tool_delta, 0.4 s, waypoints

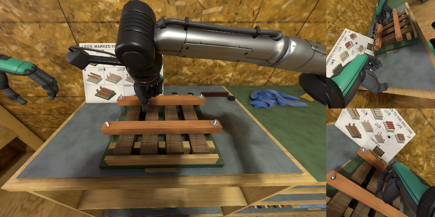R -53 212 280, 2 100 1, -6 -1 100, 7, tips 18 30 106, 18 61 108, 7 44 65, -10 42 57, -22 41 52. L -390 184 284, 0 100 0, -90 0 -44, 55, tips 15 -12 124, 21 -82 126, 4 -81 125, -13 -82 122, -28 -84 109. Base. Head 0 26. Camera 742, 0 63 78, 100 0 0

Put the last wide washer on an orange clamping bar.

R589468498500500497496t500502498i500495498m500500500r500499500l500500500 L500500500500500500499t500500500i500500500m500499500r500500500l500500500 B500500500
